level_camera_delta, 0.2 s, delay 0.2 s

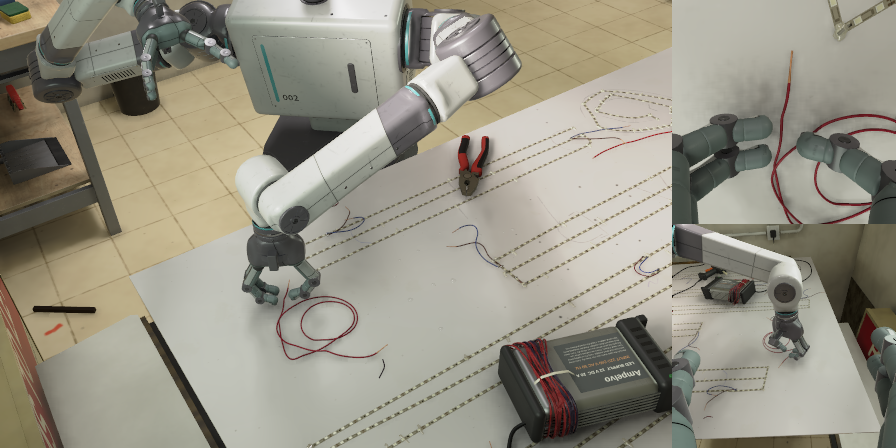R -285 546 1094, 48 37 -79, -86 0 -52, 126, tips 0 -75 146, 12 74 147, -12 74 147. L -152 855 863, 0 100 -1, 100 0 -4, 16, tips 0 17 130, 12 -16 131, -12 -16 131. Camera 875, -5 63 78, 100 7 0

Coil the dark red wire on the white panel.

R501500501500500500500 L501516500501500500499t500500500i500500500m500500500
